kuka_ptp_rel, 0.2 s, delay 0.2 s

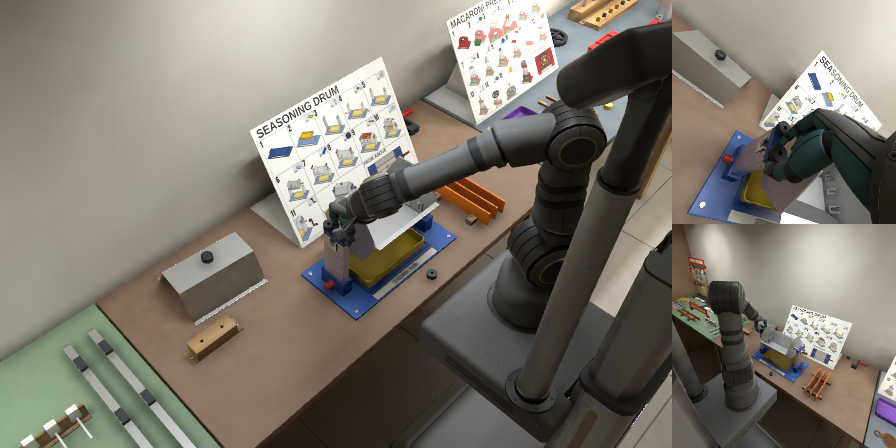R joints -60 -4 -15 125 -46 48 88, 378 201 187, 0 0 -100, 97 -25 0, 18, tips 13 18 104, 12 61 106, 5 36 63. Torso joints 519. Base. Camera -241 804 1116, 50 -48 -72, -69 -72 -1

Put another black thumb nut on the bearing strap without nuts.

PTP_REL {A1 -1.43, A2 -4.19, A3 2.31, A4 -0.15, A5 1.18, A6 4.92, A7 -1.22}
GRIP(18.3)
